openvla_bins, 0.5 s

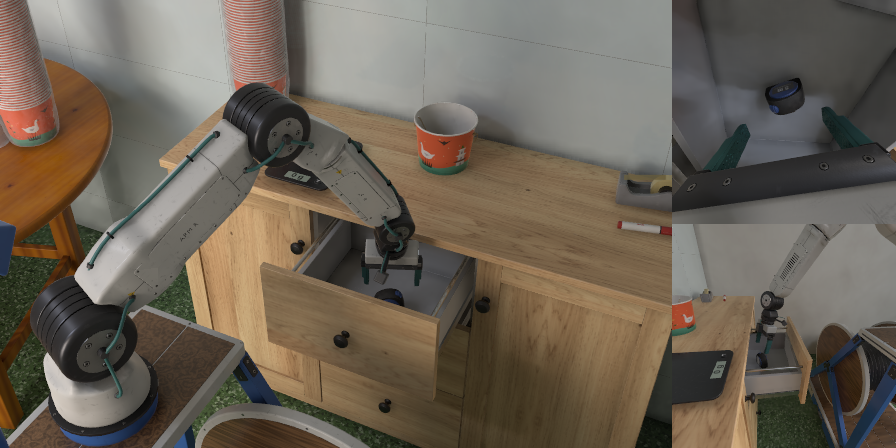R 124 123 1856, 5 59 80, -100 -3 8, 101. Camera 1948, -3 -78 -62

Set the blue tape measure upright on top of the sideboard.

126 167 161 126 129 128 218
